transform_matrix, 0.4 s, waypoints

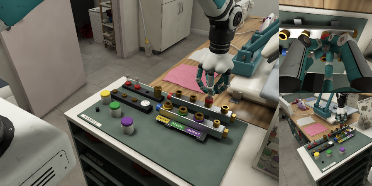R 685 -197 128, 0 0 -100, -81 -58 0, 18, tips 0 -16 145, 14 -11 145, 17 6 145, 1 17 142, -15 1 143. Base. Camera 40 -318 538, 69 46 -56, 53 -85 -3
matrix: 0.580 -0.814 0.002 0.685 -0.814 -0.580 -0.003 -0.197 0.003 0.001 -1.000 0.128; gripper: 0.018; thumb: 0.000 -0.016 0.145; index: 0.014 -0.011 0.145; middle: 0.017 0.006 0.145; ring: 0.001 0.017 0.142; little: -0.015 0.001 0.143
base: 0.000 0.000 0.000

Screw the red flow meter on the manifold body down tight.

matrix: 0.810 -0.586 0.004 0.686 -0.586 -0.810 -0.002 -0.163 0.005 0.000 -1.000 0.173; gripper: 0.026; thumb: 0.000 -0.021 0.146; index: 0.019 -0.009 0.146; middle: 0.014 0.016 0.146; ring: -0.011 0.018 0.146; little: -0.020 -0.005 0.145
